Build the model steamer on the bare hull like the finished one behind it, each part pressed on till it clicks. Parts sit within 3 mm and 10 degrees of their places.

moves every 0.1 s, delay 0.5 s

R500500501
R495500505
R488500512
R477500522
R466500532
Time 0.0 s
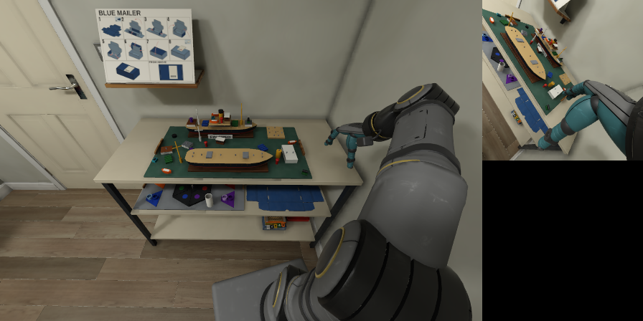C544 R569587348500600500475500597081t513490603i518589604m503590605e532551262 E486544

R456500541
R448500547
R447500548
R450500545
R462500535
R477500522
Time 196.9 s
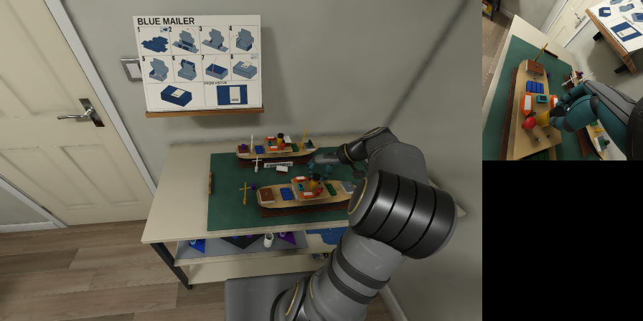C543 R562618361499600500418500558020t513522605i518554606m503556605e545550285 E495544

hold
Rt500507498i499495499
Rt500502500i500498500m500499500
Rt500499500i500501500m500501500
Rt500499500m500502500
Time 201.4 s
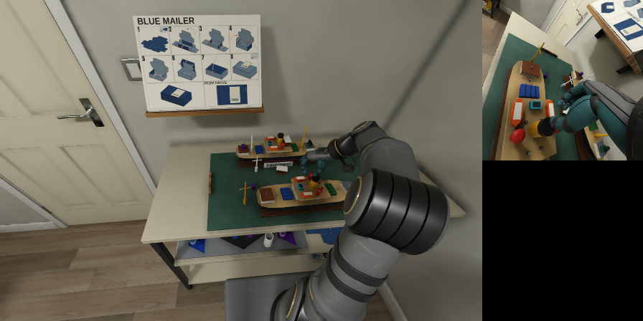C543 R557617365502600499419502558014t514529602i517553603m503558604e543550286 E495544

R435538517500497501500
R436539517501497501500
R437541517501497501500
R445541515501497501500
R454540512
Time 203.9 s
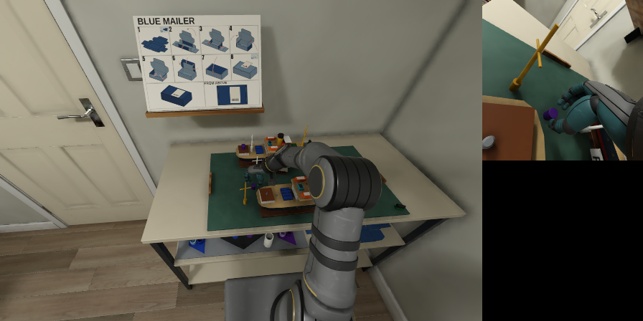C543 R510649378500600500414500551030t512518604i517560605m503560605e538558303 E495544

hold
hold
Rt500503501i501497501
Rt500505500i501494499
Rt500506500i501494499
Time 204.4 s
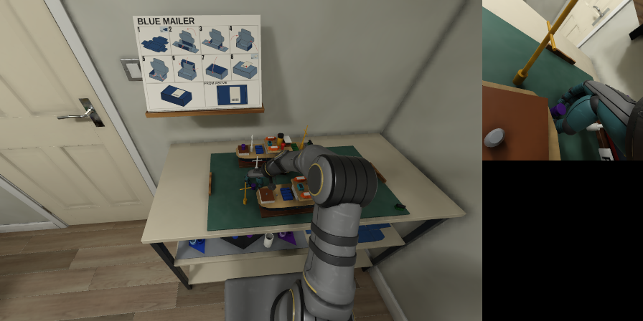C543 R510654378500600500414500551030t512518604i517560605m503560605e538559305 E495544

Rt501507500i501494499
Rt501507500i500494499
Rt501508499i500494498
Rt500509498i500494498
Rt500509498
Rt499509498i499494498
Rt499509498
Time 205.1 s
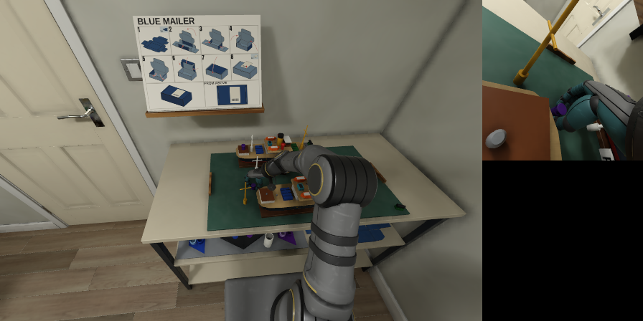C543 R510654378500600500414500551021t513524605i519554604m503560605e538559305 E495544

Rt500509498
R501500501t501509498
hold
hold
R501490500
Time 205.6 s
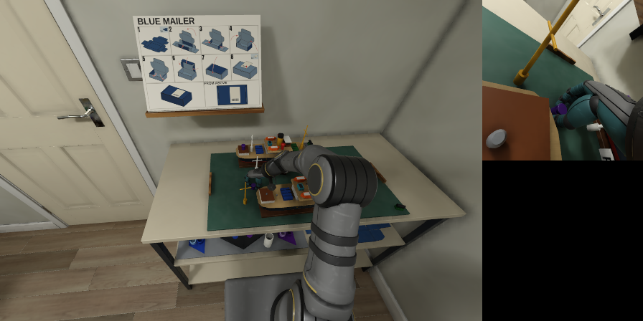C543 R510654378500600500414500551016t512527605i519551604m503560605e538559305 E495544

R501477499
R502459496500499500500
R505447490500496500500
R513444476499491499500
R520449462498485498500
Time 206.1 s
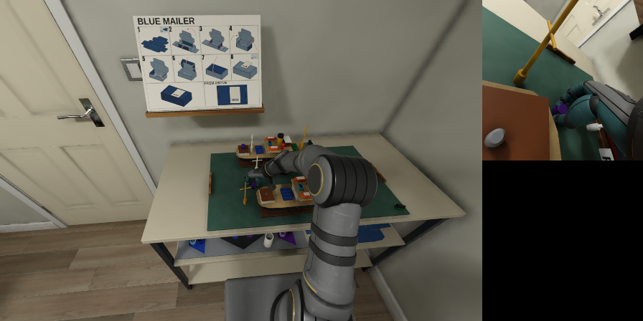C543 R510654378500600500414500551015t510528605i519552604m503560605e538559305 E495544

R525464451497482497500
R526479449497481496500
R521494458498484497500
R515503470498488498500
R509506483499493499500
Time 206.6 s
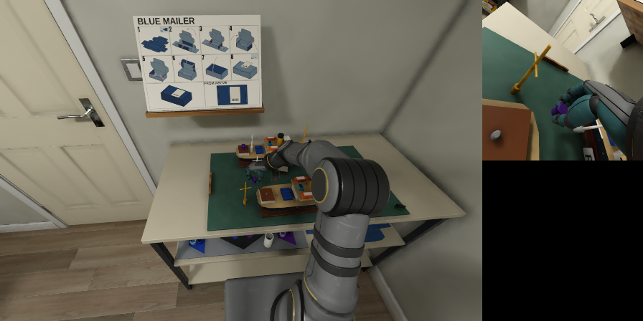C543 R511640376500600501412500548015t510529605i519552604m503560605e537554298 E495544

hold
hold
hold
hold
hold
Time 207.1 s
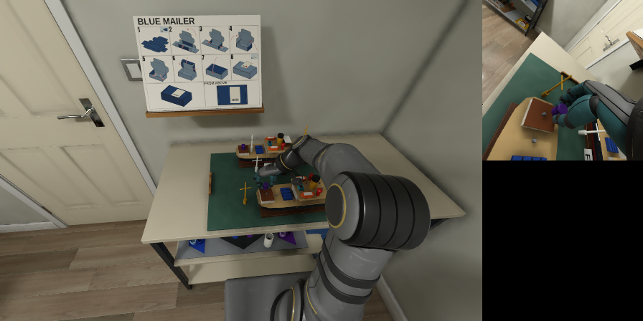C543 R519631359504600499404505528015t510529605i519552604m503560605e536549285 E495544

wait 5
R500501500499500500500
R500503500
R500505500499500499500
R500506500
R500507500
R500506501
R501505501
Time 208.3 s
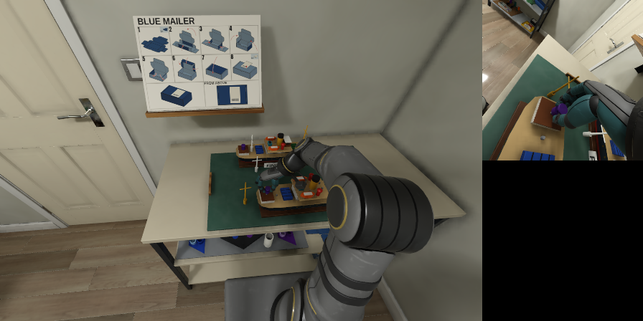C543 R521633357505600498403505525015t510529605i519552604m503560605e537549285 E495544

hold
hold
hold
Rt501506499i500496499
Rt500502500i500499500
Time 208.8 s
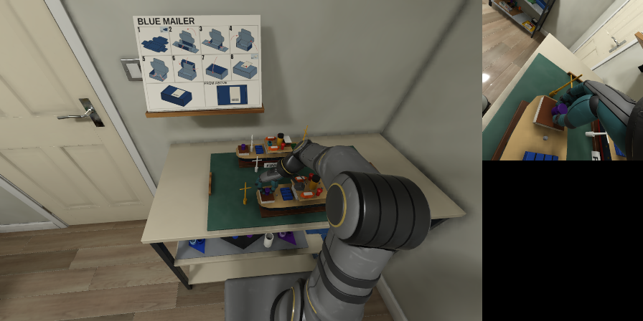C543 R521635356506600497403506525015t510529605i519552604m503560605e537549286 E495544

Rt500499500i500501500
Rt500499500m500501500
Rt501498500i500501500m500503500
Rt501497500i500502500m500504500
Rt501493499i500506500m500507500
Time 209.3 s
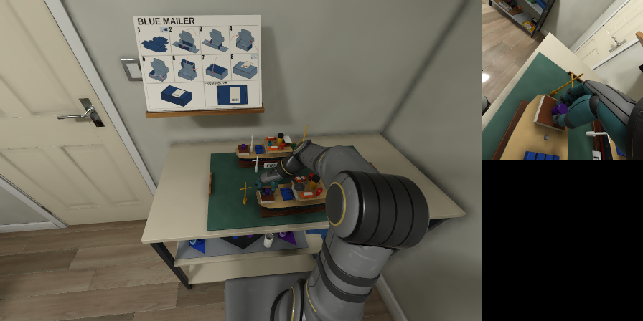C543 R521635357506600497403506525015t509529605i519552604m503560605e537549286 E495544

Rt502490499i499509500m500509500
Ri499507501m500508500
Rt502495500i499502501m500507500
hold
Ri500499500
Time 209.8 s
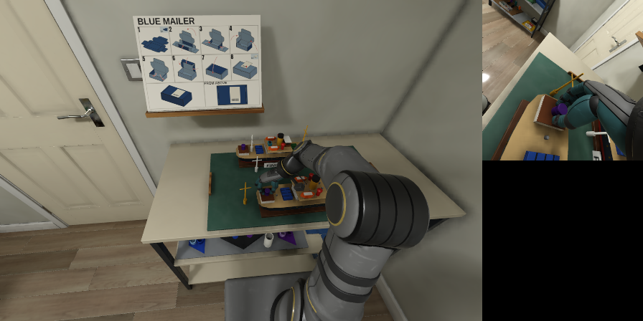C543 R521635357506600497403506525020t510526605i519555604m503562605e537549286 E495544

R500500500m500502501
Rm500501501
Rm500500501
hold
Rm500499500
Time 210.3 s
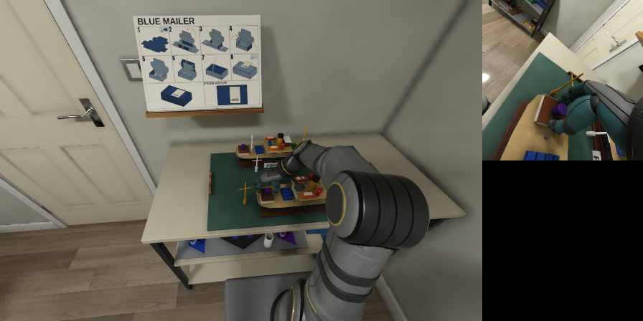C544 R526638349506600497403506525038t512516604i518562605m503571605e542552279 E495544

R500499500
R500491500m501499500
R500482500m501498500
R501478501m500498500
R499480501500500501500m500497500
R493487502501500502500m500496500
R486493503501500504500m500495500
R483498504502500505500m500495500
R485501504
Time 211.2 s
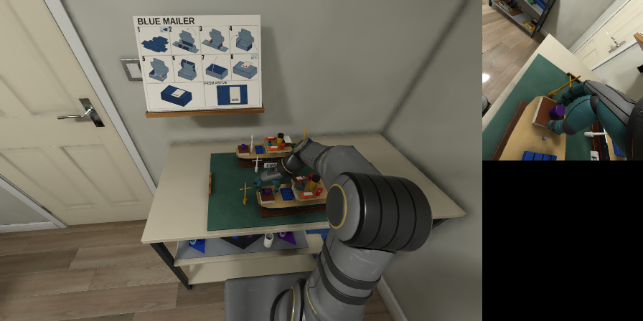C543 R521632356506600497403506525037t512516604i518562605m504569605e537549285 E495544

R490504503501500503500
R495506501
R498508501
R500509500
R500510500
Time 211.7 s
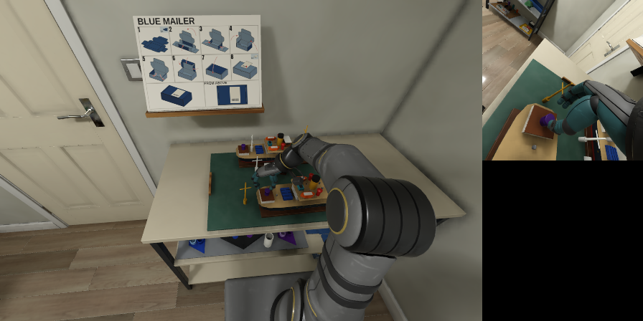C543 R517628357502600499403503525034t512516604i518562605m504563605e536549283 E495544

R500512500
R500512501t500502500
hold
Rt501501501
hold
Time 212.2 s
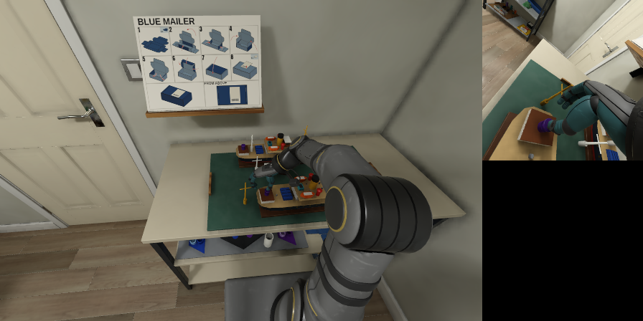C544 R520633351501600500403501525034t513516604i518562605m504562605e541552277 E495544

hold
R500504500500500501500t501496501i500505500m500504500
R501497500500500500500t501495501
R503487500t501494501m500504500
R509476500500502501500t501494501
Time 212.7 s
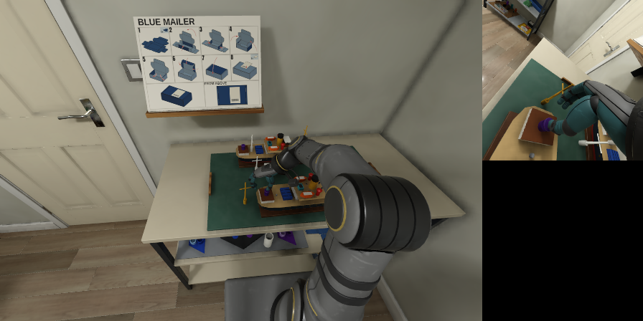C544 R520633351502600500403502525033t513516604i518562605m504562605e541552278 E495544

R524467499500508501500t500498500
R542465499500515501500t499500500
R561471498500522501500t499501500
R574478498500527500500
R582484497500529500500
R585488497500530500500
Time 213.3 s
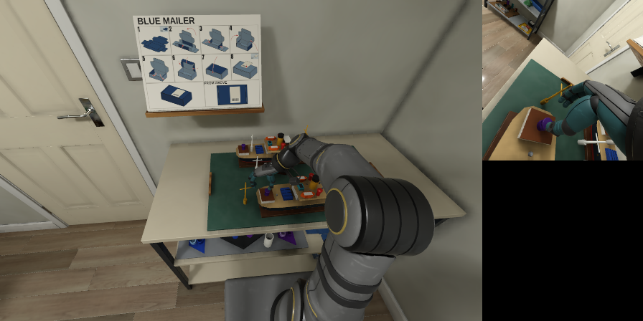C543 R515627358503600499403503526042t513511605i518566605m504567605e535548283 E495544

R587489497500531500500
R587490497500531500500
R587492497500531500500
R587496496500531499500
R586503496500530499500
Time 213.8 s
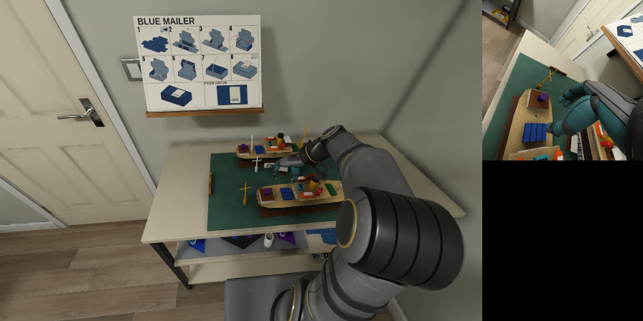C543 R537617357501600499414502551042t513512605i518566605m504567605e536547276 E495544

R585511496500530499500
R583520497501530500500
R582527497501529499500
R581532497501529499500
R580535497500528499500
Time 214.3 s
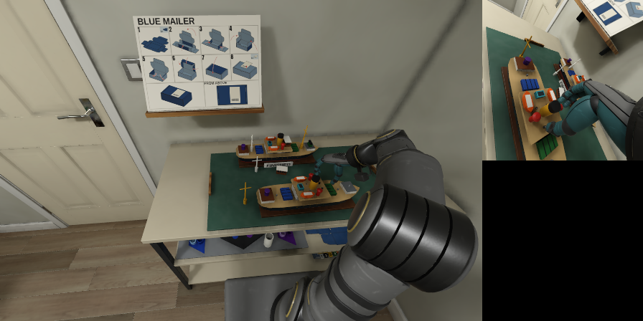C544 R575616348500600499441501581042t513512605i518566605m504567605e546551270 E495544

R579537497500528499500
R578538498500528499500
R578538498501528499500
R577538498501528499500
R571536497501526499500
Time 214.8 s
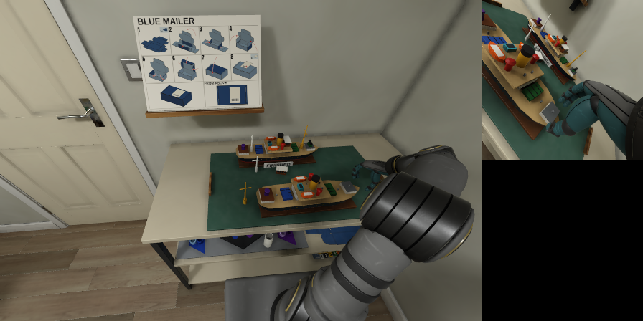C544 R607623347500600499476501597042t513512605i518566605m504567605e556554278 E495544

R562533498500523499500
R545529499500517499500
R530524500500511499500
R515516501
R507508501
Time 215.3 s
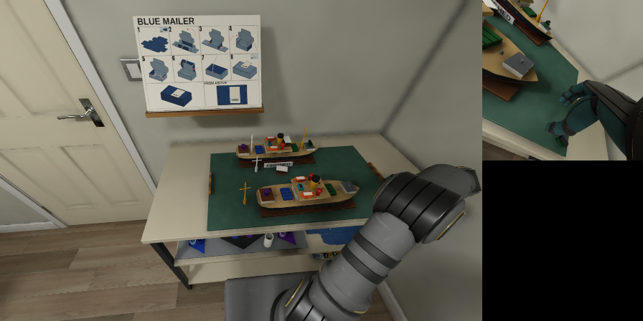C544 R638637345500600499513501599042t513512605i518566605m504567605e571565287 E495544

hold
hold
hold
hold
hold
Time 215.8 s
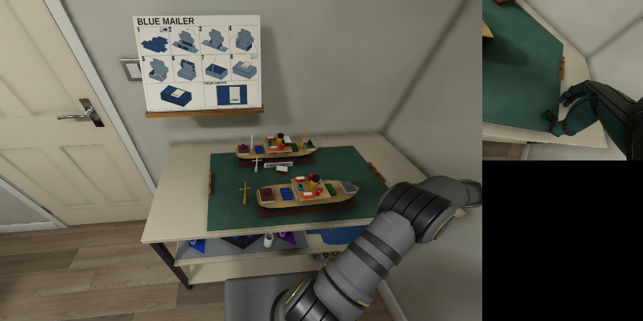C544 R655648344500600499535501594042t513512605i518566605m504567605e580576291 E495544

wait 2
R500505501501499500500t500505500i500495500m500495500
R500511501501498500500
R500516501501497501500t500505500i500495500m500495500
R500518500t500506500i500495500m500495500
R500517500500499500500i500495500m500495500
R500515500t500506500i500495500m500495500
R499510501t500506500i500495500m500495500
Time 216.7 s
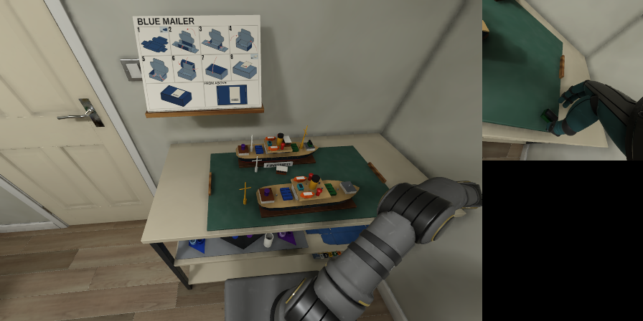C544 R656649344500600500535500594038t513514605i518564605m504564605e581577291 E495544

Rt500506500i500495500m500495500
Rt500506500i500495500m500495500
Rt500506500i500495500m500495500
R500500500t500501499i500498500m500495500
Rt500506498i499498499m500499499
